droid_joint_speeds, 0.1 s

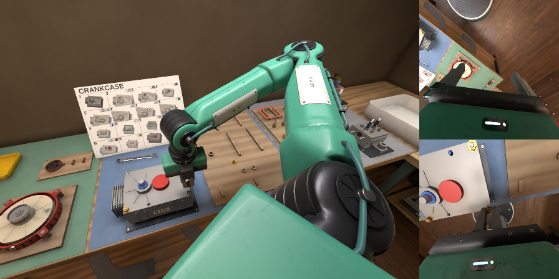R joints 109 64 -115 141 -91 79 109, 367 -259 131, 0 -1 -100, -55 -84 1, 12. L joints 151 55 -124 108 126 -99 46, 465 316 428, 0 0 -100, 0 100 0, 110. Torso joints 630. Base. Head -49 42. Camera 109 -62 597, 49 -56 -67, -75 -66 0

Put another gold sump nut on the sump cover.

[-0.01, -0.04, 0.02, 0.04, 0.00, -0.02, 0.05, 1.00, 0.00, 0.00, 0.00, 0.00, 0.00, 0.00, 0.00, 0.00, 0.000, 0.000, 0.000, 0.00, 0.00, 0.00]
